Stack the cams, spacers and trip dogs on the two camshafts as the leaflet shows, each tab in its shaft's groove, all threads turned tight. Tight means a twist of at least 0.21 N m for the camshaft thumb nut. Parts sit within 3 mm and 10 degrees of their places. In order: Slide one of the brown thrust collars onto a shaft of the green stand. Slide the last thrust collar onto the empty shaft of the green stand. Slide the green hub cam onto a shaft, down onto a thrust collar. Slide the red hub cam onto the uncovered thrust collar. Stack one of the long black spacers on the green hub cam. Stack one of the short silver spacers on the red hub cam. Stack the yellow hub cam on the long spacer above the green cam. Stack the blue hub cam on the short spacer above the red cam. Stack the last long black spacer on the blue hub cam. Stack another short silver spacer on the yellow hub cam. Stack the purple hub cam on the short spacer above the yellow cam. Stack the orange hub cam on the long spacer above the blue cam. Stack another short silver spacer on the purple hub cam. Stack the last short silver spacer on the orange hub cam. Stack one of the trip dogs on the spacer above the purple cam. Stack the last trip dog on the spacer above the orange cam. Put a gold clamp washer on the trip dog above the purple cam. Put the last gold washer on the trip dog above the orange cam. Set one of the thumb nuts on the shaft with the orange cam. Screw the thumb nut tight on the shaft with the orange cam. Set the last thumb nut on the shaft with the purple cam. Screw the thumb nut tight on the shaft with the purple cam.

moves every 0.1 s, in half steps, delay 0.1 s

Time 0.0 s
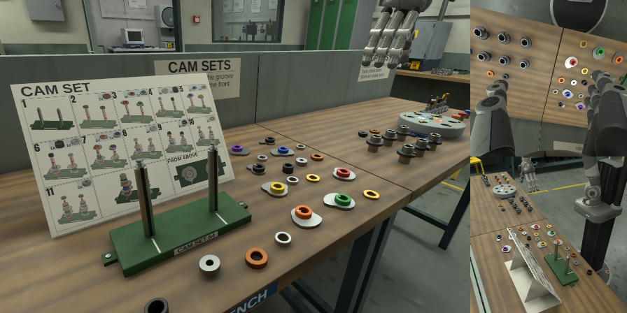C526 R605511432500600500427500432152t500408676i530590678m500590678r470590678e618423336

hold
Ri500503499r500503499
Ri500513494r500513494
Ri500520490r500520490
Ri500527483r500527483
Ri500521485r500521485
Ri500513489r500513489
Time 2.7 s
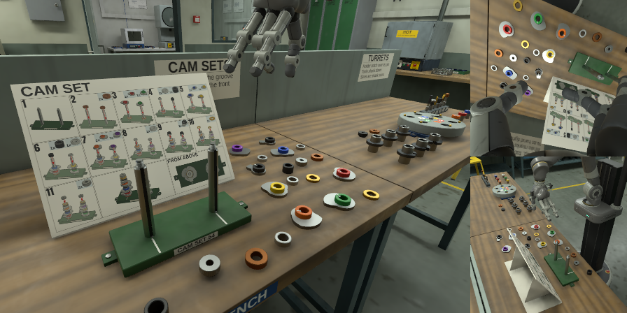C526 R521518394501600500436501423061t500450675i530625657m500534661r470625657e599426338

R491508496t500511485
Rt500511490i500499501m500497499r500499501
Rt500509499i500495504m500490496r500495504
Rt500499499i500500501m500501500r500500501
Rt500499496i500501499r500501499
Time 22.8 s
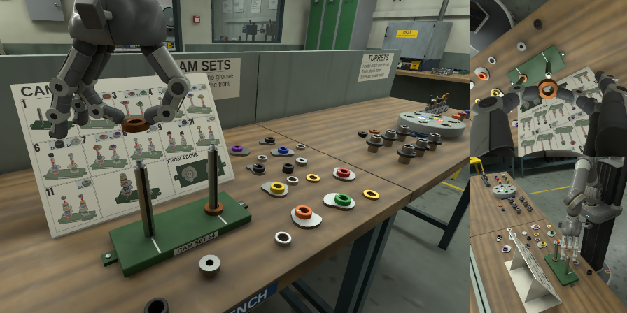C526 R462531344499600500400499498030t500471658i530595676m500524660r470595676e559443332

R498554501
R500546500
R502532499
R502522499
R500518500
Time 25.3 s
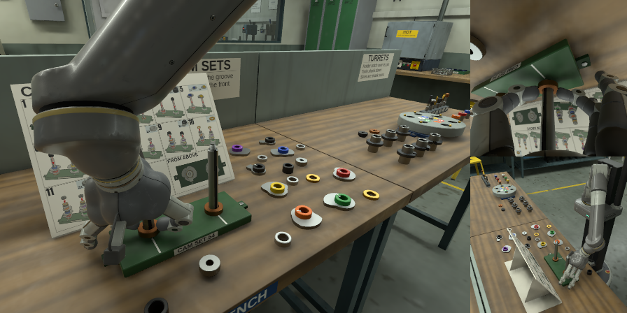C526 R462581343496588547400497497030t500471658i530595676m500524660r470595676e541458313

hold
hold
R500502500t500504498m500493497
Rt500501499m500498499
Rt500499500m500501500
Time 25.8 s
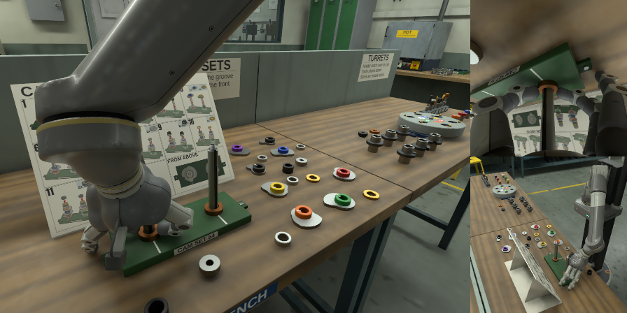C526 R462582343496588547400497496030t500471658i530595676m500524660r470595676e541458313

R500498500t500498500m500502500
Rt500496500m500504500
R502494499t500492500i500509496m500508500r500509496
R508482493500498500500i500517491m500509500r500517491
R518470482498496499500i500517490m500506500r500517490
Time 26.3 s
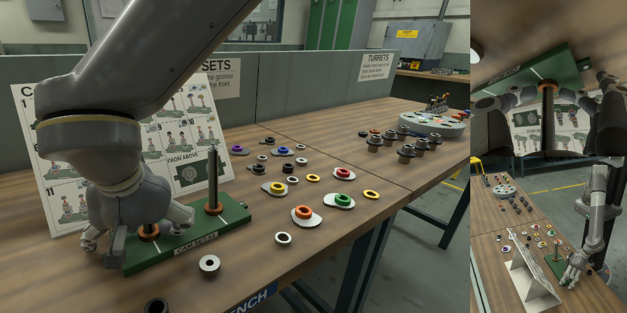C526 R463579342495588547400497495045t500464658i530607670m500533660r470607670e542456312

R543470461494490500500t500498500i500516489r500516489
R570480448490488501500i500514490r500514490
R596486449487488500500i500510492r500511492
R612490461487490498500i500506495r500506495
R620494482487494498500
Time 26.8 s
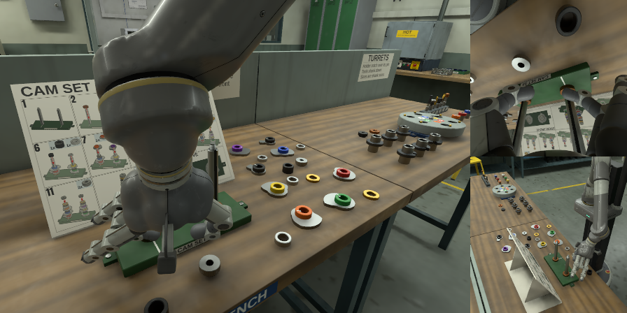C526 R483575331491592538401496485048t500463658i530623659m500534660r470623658e558440312

R622496498487500498500r500502498
R620498519484506496500
R617498537484512494500
R611498553484518496500
R605498561484520496500
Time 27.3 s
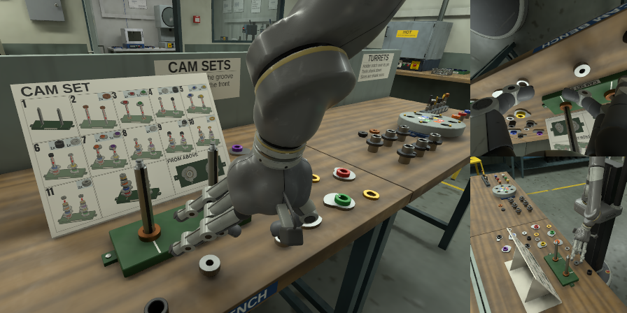C526 R516574337494596526400496492048t500463658i530624657m500534660r470622659e579428318

R602500566484520496500
R600500571485522498500
R597498576487524498500
R592498580487524498500
R588500581485522500500
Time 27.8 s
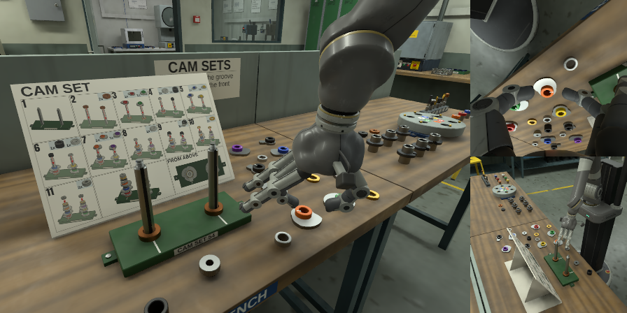C526 R543574357499599513401497514048t500463658i530624657m500534660r470622659e594423325

R589502583485522500500
R585504577488522501500
R574510570488520501500
R552520549492514500500
R532526530496508499500
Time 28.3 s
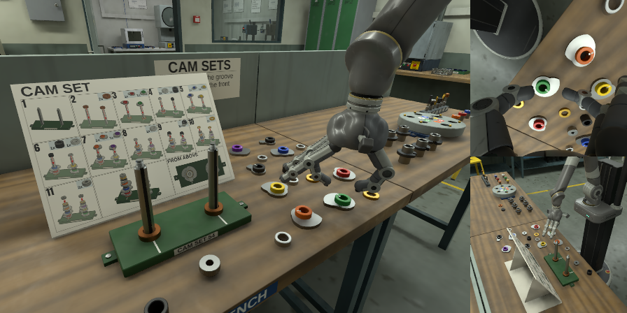C526 R564576376498600501405498532048t500463658i530624657m500534660r470622659e600424335

R514518513
hold
hold
hold
R498516501
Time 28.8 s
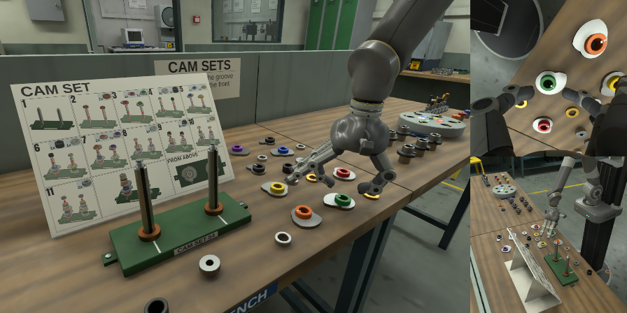C526 R565579377499600500406499533048t500463658i530624657m500534660r470622659e600425338

R496532501
R496538501
R498534501
R500526500
R500516500
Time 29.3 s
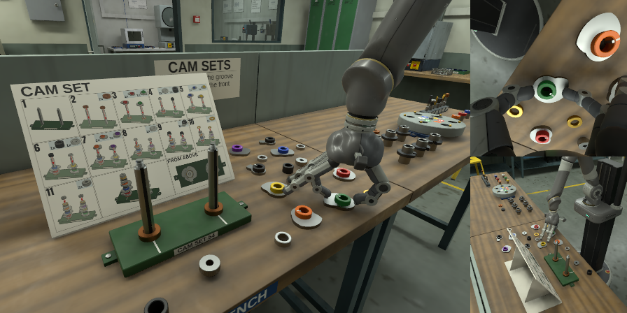C526 R565587377499600500406499533047t500463658i530624657m500534660r470622659e594429345

hold
hold
Rt500504501m500496501r500502498
hold
Rt500504501m500496501
Rt500506501m500496501
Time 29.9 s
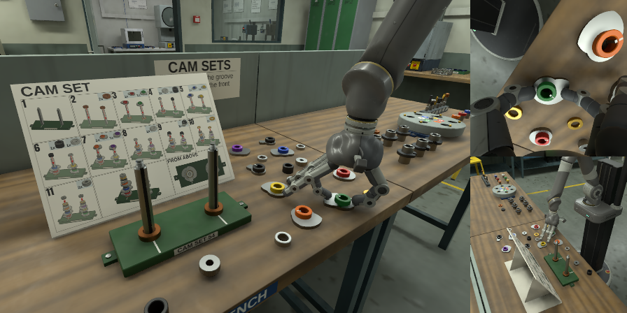C526 R565588377499600500406499533041t500466657i530624657m500530659r470622660e594429345

R500506500m500496501
Rm500496501
Rt500499501m500496501
Rm500496500
Rm500495500
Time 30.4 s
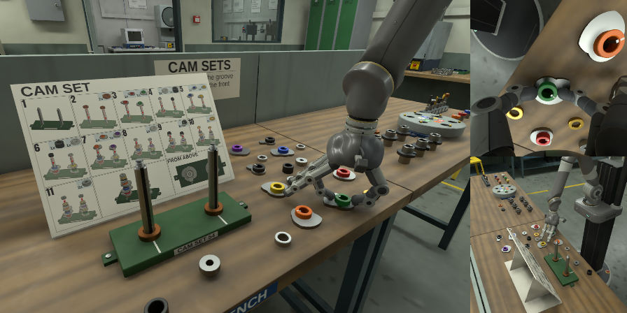C526 R565588377499600500406499533033t500467657i530624657m500524659r470622660e594429345

hold
Rt500503500i500499501m500497499
Rt500509497i500495505m500489495r500499500
Rt500514495i500493506m500481490r500496504
Rt500514495i500492507m500480490r500493505
Rt500515496i500491507m500479490r500493505
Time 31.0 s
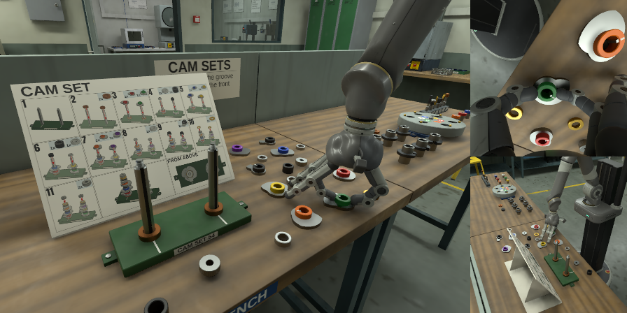C526 R565588377499600500406499534029t500470656i530616664m500523658r470616664e593429346

Ri500493505r500492506
Rr500492505
Ri500496502m500478489r500493504
Rt500513495i500496503r500496502
Ri500494503r500493504
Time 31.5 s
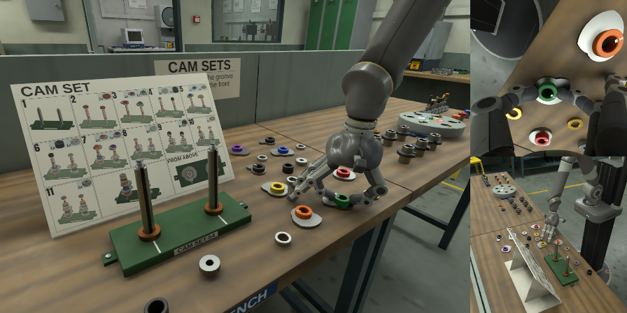C526 R565588378499600501406499533029t500471657i530609669m500523659r470608670e594429345

Rr500492505
R501504498i500499500
R503494497
R503478497499502498500
R499456498499512498500
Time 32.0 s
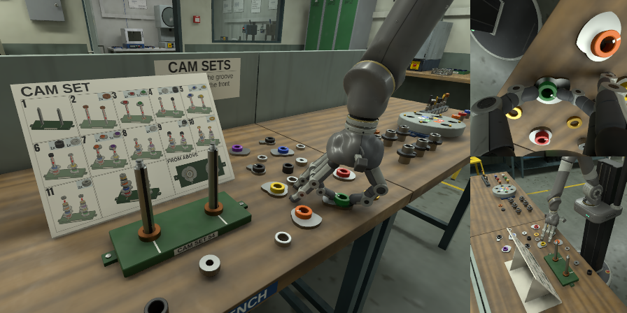C526 R565586377498600501406498534029t500471657i530603674m500523659r470601674e596428343

R496440499499526498500
R489428499499542498500
R480424497500554500500
R469428494500564500500
R462436492498570501500
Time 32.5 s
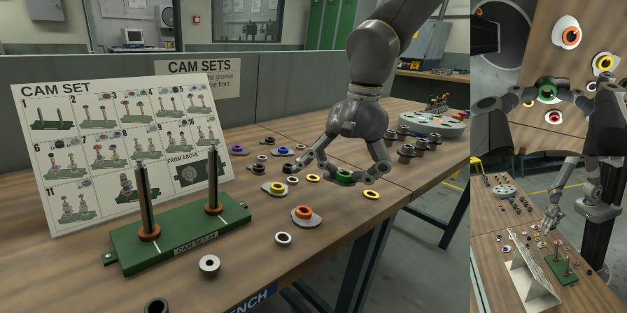C526 R559565376499600502434498575029t500471657i530602674m500523659r470600675e603422328

R457446494498572501500
R454454493499572498500
R449462490499572498500
R447468488500574500500
R447472490501574502500
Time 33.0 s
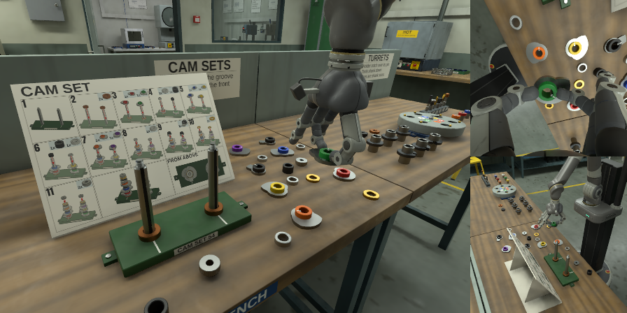C526 R547555374501600502492498600029t500471657i530602674m500523659r470600675e603421323

R447476490501574502500
R447478488500572500500
R445478489500572500500
R445476489501574502500
R447476488501574502500
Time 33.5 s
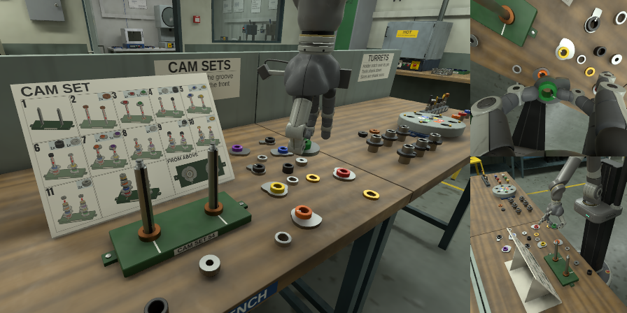C526 R532549371501600502559498581029t500471657i530602674m500523659r470600675e598422324

R447476488498574501500
R445476489498574501500
R443476490500572500500
R440474488500572500500
R436472487501572502500
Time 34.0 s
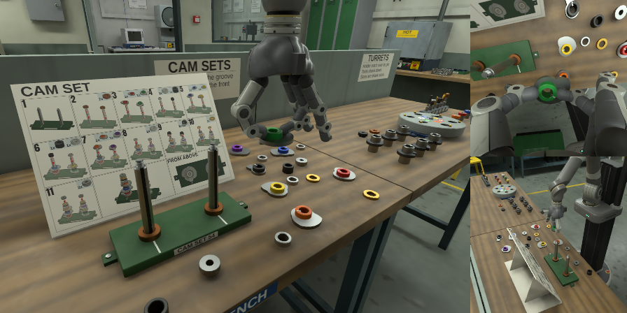C526 R516542368502600500597498523029t500471657i530602674m500523659r470600675e590425325

R432472487501570502500
R429472485500566500500
R429474485500558500500
R433482486500542500500
R442492488501528502500
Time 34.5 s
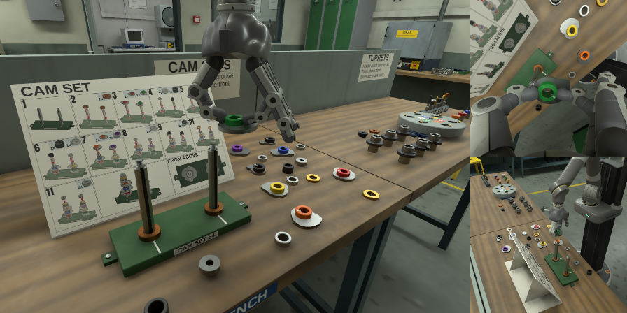C526 R497535363502600499594498466029t500471657i530602674m500523659r470600675e578429325

R458506493501514502500
R476516497
R491512498
hold
hold
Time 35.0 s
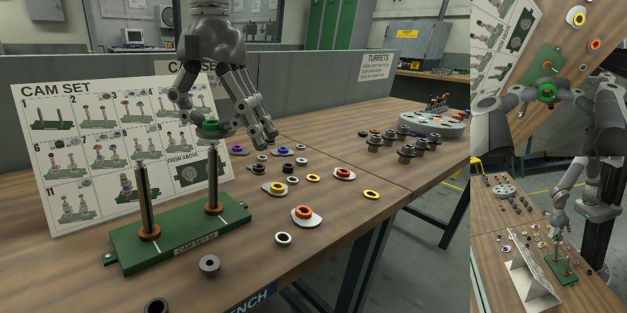C526 R491538362502600499592498460029t500471657i530602674m500523659r470600675e573432326

hold
R501512502500502500500
R500526500500506500500
R500528500
R500520500
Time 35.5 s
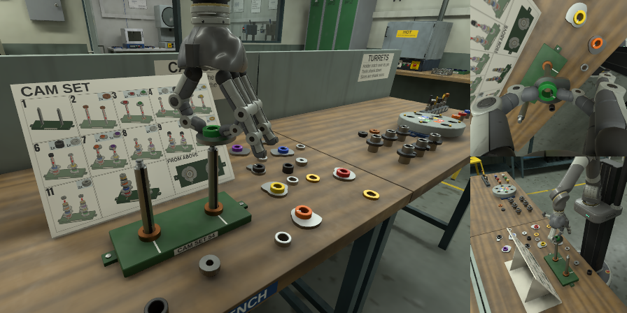C526 R490543362501600499591498458029t500471657i530602674m500523659r470600675e572433326

R502516499
R502514499
R500514500
R500512500
R500514500
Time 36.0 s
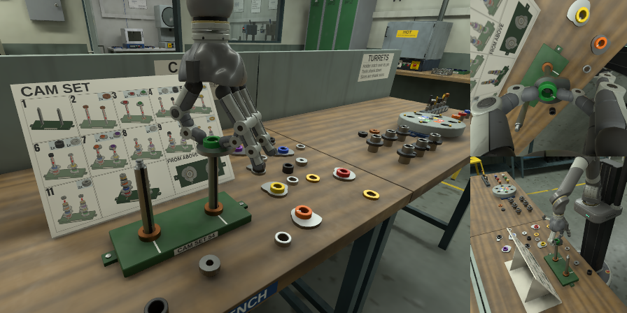C526 R491548362501600499591498458029t500471657i530602674m500523659r470600675e570434326

R500518500
R502524499494500502500
R502528501489500505500
R501528502484500509500
R500530500480500510500
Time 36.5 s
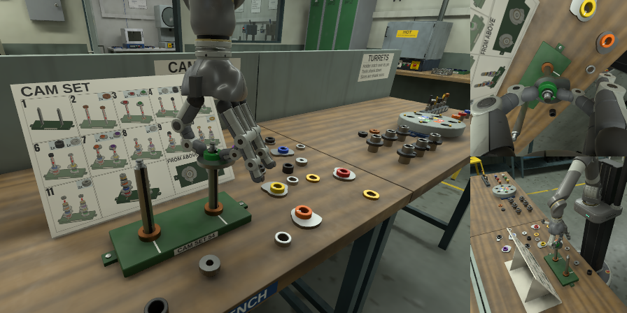C526 R491554362498600492591498458029t500471657i530602674m500523659r470600675e568435330

R501536502474500512500
R501542502470500513500
R501544502468500513500
R500546500468500513500e498532571
R500544500472500512500
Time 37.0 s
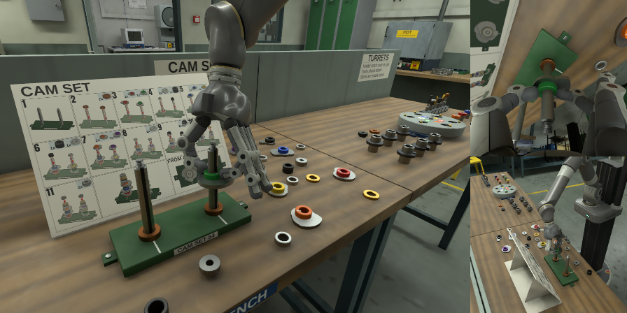C526 R490566362487593466591497459028t500471657i530602674m500522659r470600675e567442345

R501542502478500511500
R500542500487500506500
R500542500
R500534500
R500524500
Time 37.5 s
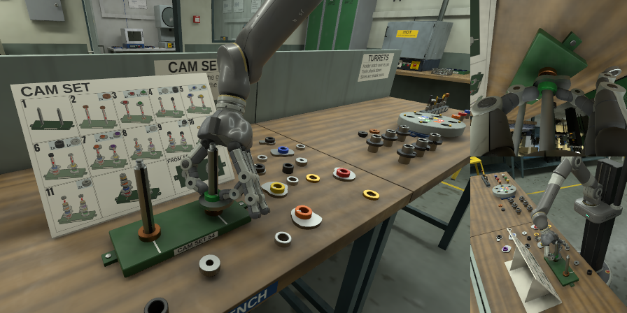C526 R490577362483588456591497459027t500471657i530602674m500522659r470600675e564449354

R500512500
R500506500
hold
hold
R500504500t500510496i500505497m500484493
Rt500503499i500502499m500494498
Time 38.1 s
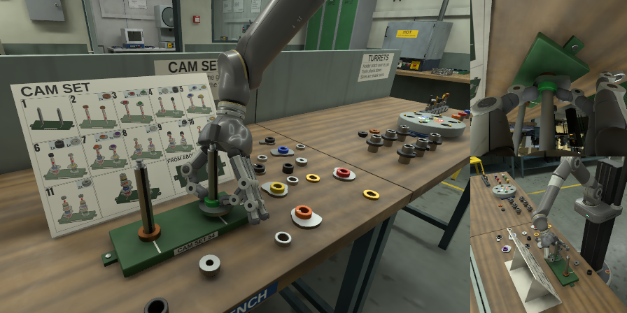C526 R490579362483588456591497459028t500471657i530602674m500522659r470600675e564450355

Rt500499500i500501500m500501500
R500502500t500498500m500502500
R500500500t500496500m500502499
Rt500495501m500503500
R500498500t500493501i500511493m500508500r500512493
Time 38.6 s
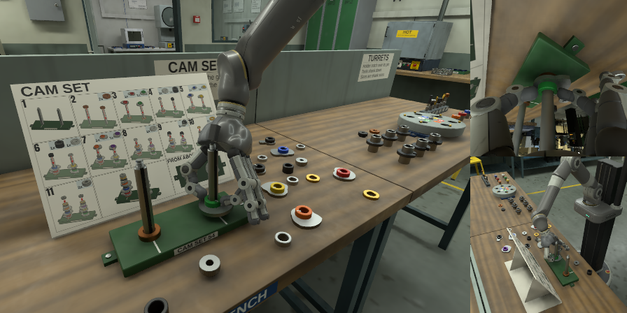C526 R490579362483588456591497459034t500468657i530602674m500526659r470600675e564450355

R502494501t500493501i500513491r500518488
R514486506m500505500r500516489
R530480516500496500500t500500501i500506496r500510492
R556480529508486498500t500502500i500513489r500509493
R577486542517476495500t500503500i500511491r500505496
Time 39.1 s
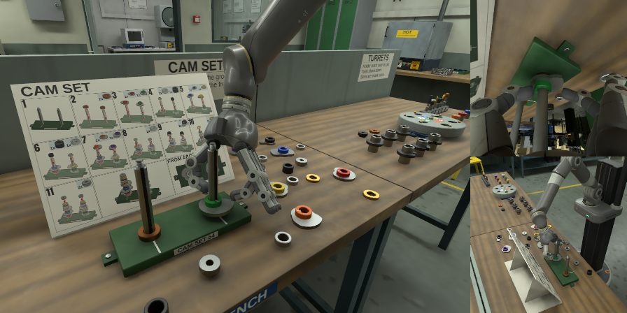C526 R497575365486590458593498463046t500463658i530616664m500533660r470619662e568446354

R581492543525470493500i500508493r500505495
R579498542533466491500
R574500539538464493500
R574500539538462495500i500501499
R579500542537458498500r500501499e538466466
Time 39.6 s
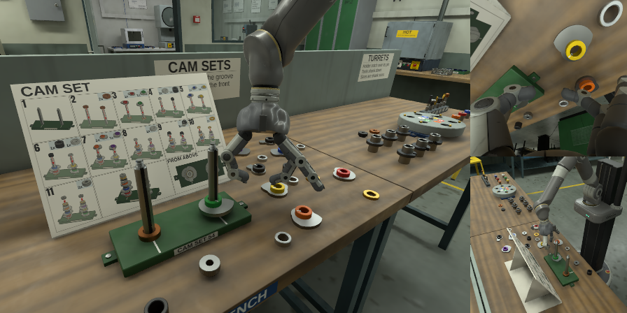C526 R519574378499599484600500494044t500465658i530624657m500533660r470624657e575437345

R582500545532452501500
R592500550520446503500
R599500553508442500500
R602502556503442497500
R602502558501442498500
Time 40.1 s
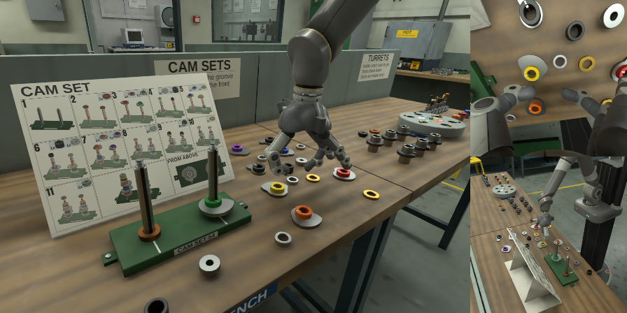C526 R545575392500600501589499545044t500465658i530625657m500533660r470625657e589431345

R604500555499444498500
R604500555500448500500
R604504555502456499500
R596510551501464498500
R571516538499478498500
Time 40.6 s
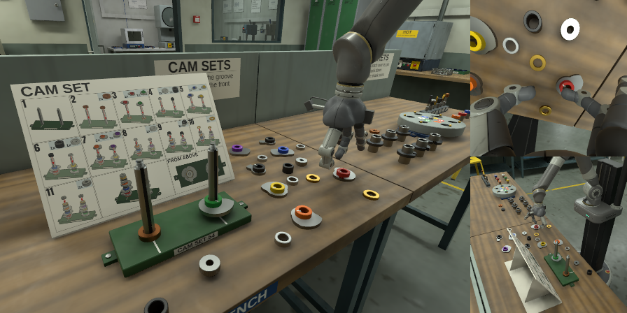C526 R573576407500600501560499580044t500465658i530625657m500533660r470625657e602430351

R543520525500492500500
R520514511502498499500
R507504502
hold
hold
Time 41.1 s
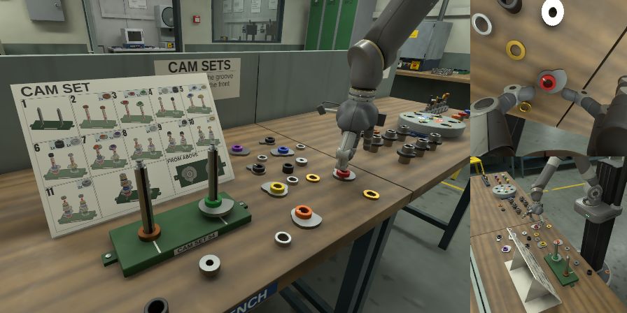C526 R579579411500600501557499582044t500465658i530625657m500533660r470625657e603431355

R501518502
R501534502
R501538502
R501534502
R500526500
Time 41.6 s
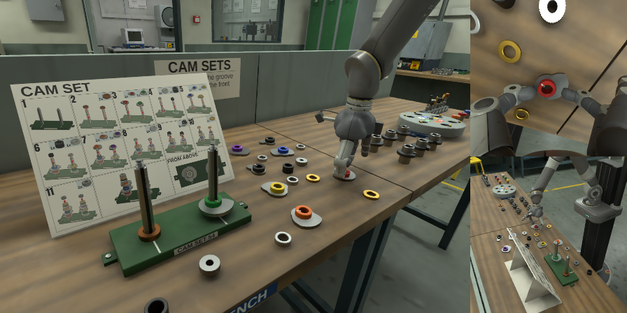C526 R579586411501600501557499582044t500465658i530625657m500533660r470625657e601435360

R500516500e502508514
hold
Rm500500501
hold
hold
Rt500505501m500496501
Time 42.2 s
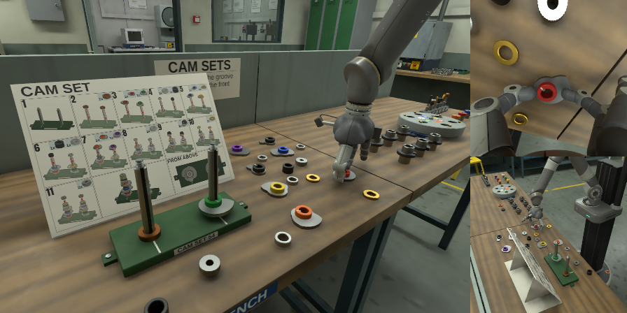C526 R579588411500600501557499582044t500466657i530625657m500533659r470625657e602436362

hold
Rt500505501m500496501
Rt500499501m500496501
Rm500496501
Rm500496501
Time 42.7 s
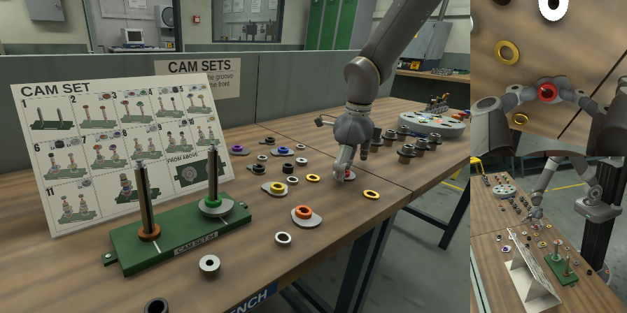C526 R579588411500600501557499582035t500468657i530625657m500527659r470625657e602436362

Rm500496501
Rm500496501
Rm500496501
Rt500501500m500500501
Rt500506499i500497503m500493497r500497503
Rt500512496i500493506m500485492r500495505
Rt500515495i500493506m500479489r500493506
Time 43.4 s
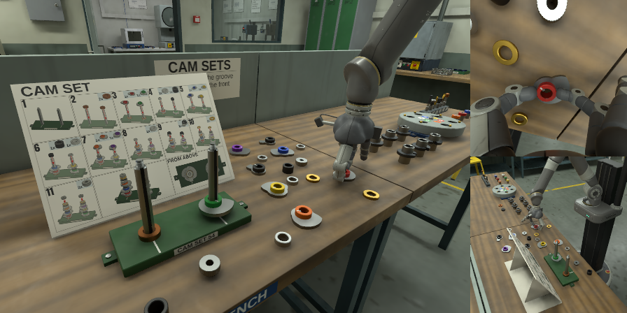C526 R579588411500600501557499582030t500469657i530623658m500522659r470623658e602436362

Ri500492506r500492506
Rt500514495i500492506m500478489r500492506
Ri500492506r500492506
Ri500492505r500492505
Ri500492505r500492505
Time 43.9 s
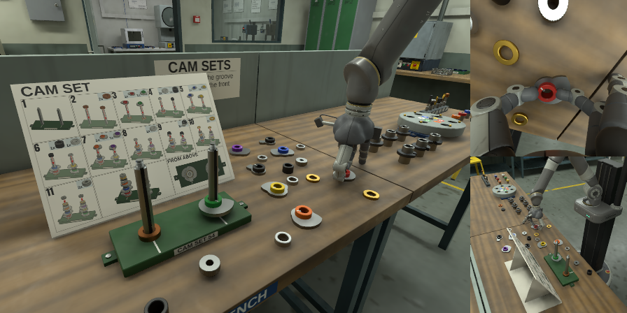C526 R579588411500600501557499582028t500471656i530611668m500522659r470612667e602436362

Ri500493505r500492505
Ri500492505r500492505
Ri500495503r500492505
R499500496i500499500
R494488493t500513495i500498501
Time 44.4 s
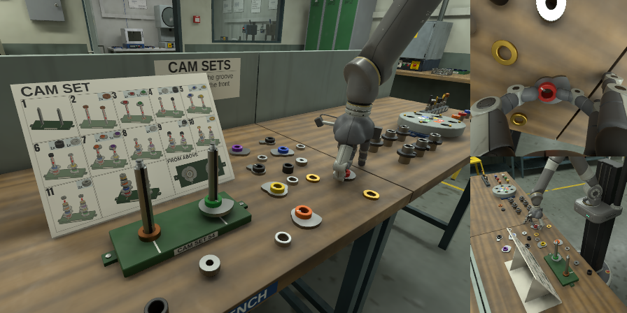C526 R579588412501600503557497582028t500471657i530606672m500522659r470605671e601435361

R483472490498498501500i500496502
R468456489498492501500i500495502
R449448482498484501500
R430444473500476500500i500496502r500499500
R415442466500468500500i500494502
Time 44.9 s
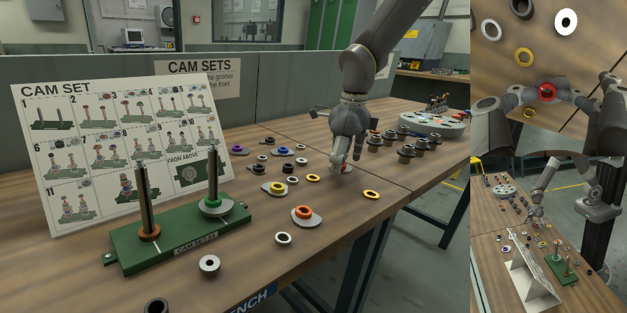C526 R570578408501600501549498587028t500471657i530600674m500522659r470600675e600431352

R406442465498464501500i500495502r500498500
R405444465498458501500r500497501
R405446465500454500500r500496502
R406446465500452500500
R406448465500450500500
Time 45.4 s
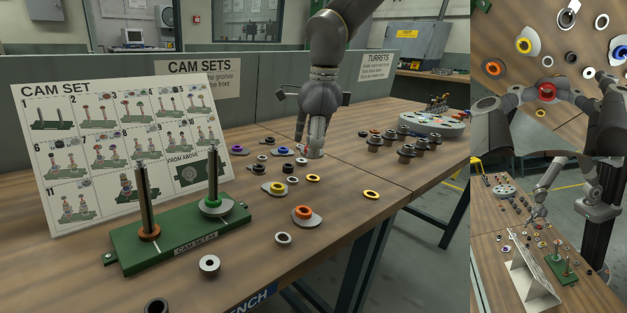C526 R544562398500600502512498599028t500471657i530595676m500522659r470596676e597428344

R409448466498450501500
R409448466498448501500
R409448466500446500500
R409448466500446500500
R408448464500448500500e477512513
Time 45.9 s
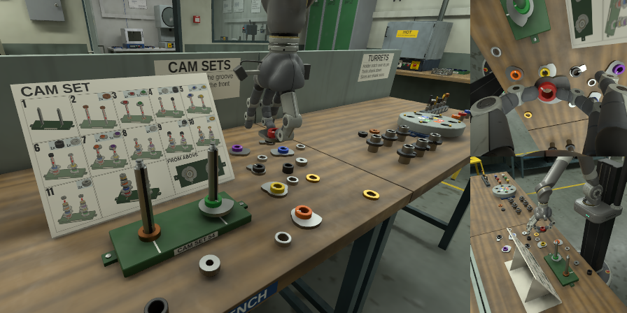C526 R519548388500600502462498593028t500471657i530595676m500522659r470595677e591429343

R408450464500448500500
R409452460499448502500
R409458452499448502500
R413464444500450500500
R416472439500454500500
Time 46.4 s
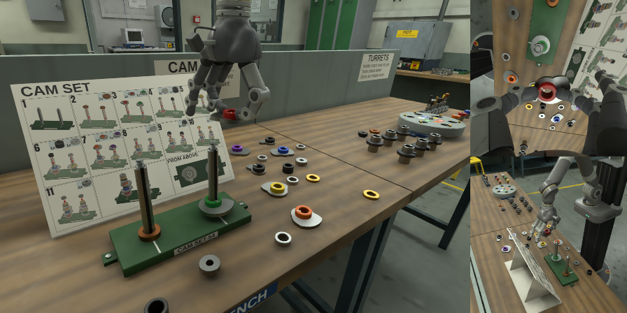C526 R493535376499600501422499562028t500471657i530595676m500522659r470595677e581434346

R426480438501458502500
R439488441501466502500
R452492449500474500500
R461496457500480500500
R462500455499480502500
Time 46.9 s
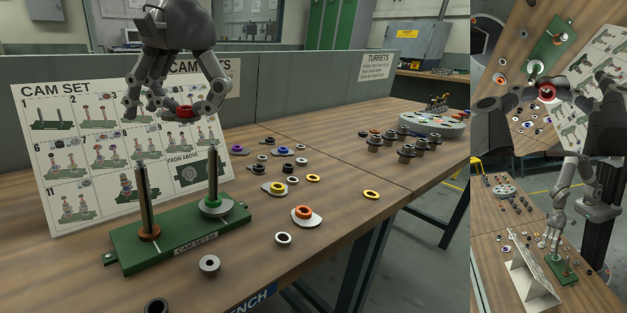C526 R476532360499600501405499532028t500471657i530595676m500522659r470595677e570440345

R457502446501478502500
R454508441500478500500
R452514443500482500500
R463520459501486502500
R480524475501492502500
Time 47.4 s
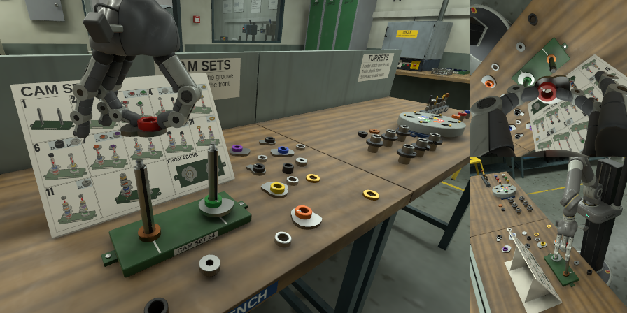C526 R463535345499600500401499513028t500471657i530595676m500522659r470595677e560446342

R493520490
hold
hold
hold
R500498500
